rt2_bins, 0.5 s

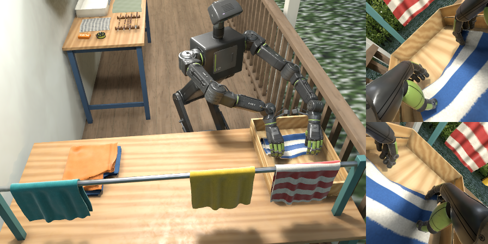R 631 -34 844, 13 -1 -99, 94 -30 13, 58, tips 15 10 124, 21 83 125, 4 83 125, -13 83 122, -28 86 109. L 703 116 843, 9 -11 -99, -79 60 -14, 58, tips 15 -10 124, 21 -83 125, 4 -84 126, -12 -84 122, -28 -86 109. Base. Camera 1434 -1036 2119, -66 36 -66, 51 86 -3

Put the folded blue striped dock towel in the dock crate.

0 129 127 141 127 128 128 101 128 128 128 128 128 128 128 128 128 128 128 128 128 128 128 129 127 141 128 128 128 101 128 128 128 128 128 128 128 128 128 128 128 128 128 128 128 128 128 128
